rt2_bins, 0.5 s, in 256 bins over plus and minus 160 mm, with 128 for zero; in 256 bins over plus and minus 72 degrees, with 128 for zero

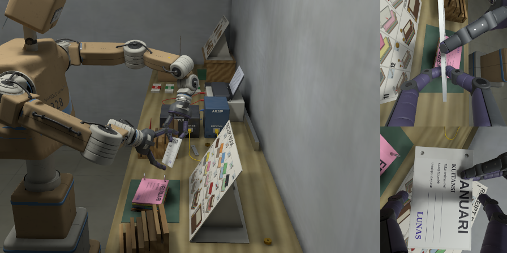R 463 37 195, 71 50 -50, 31 42 85, 119, tips 0 -68 146, 0 68 147. L 477 95 211, -22 -60 -77, -93 -10 34, 0, tips 0 8 145, 0 -7 145. Base. Camera 510 -1379 859, 2 93 -37, 100 -1 2

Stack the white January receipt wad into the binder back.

0 131 128 127 129 128 128 19 128 132 128 128 125 128 128 128 128 128 128 128 255 128 127 127 128 127 129 128 128 128
